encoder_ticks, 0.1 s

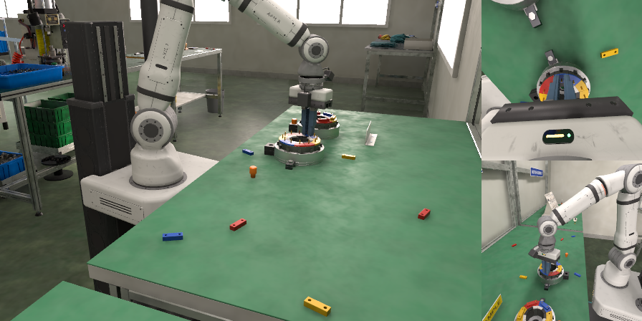R joints -34 10 116 0 54 -51, 414 241 67, 0 1 -100, 100 -9 0, 8. Torso joints 365. Base. Camera 848 -796 389, -50 79 -35, 84 54 1
1660,2158,3365,2053,2668,1467,8,365,0,0,2048

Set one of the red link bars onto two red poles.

1660,2155,3362,2053,2673,1467,17,365,0,0,2048
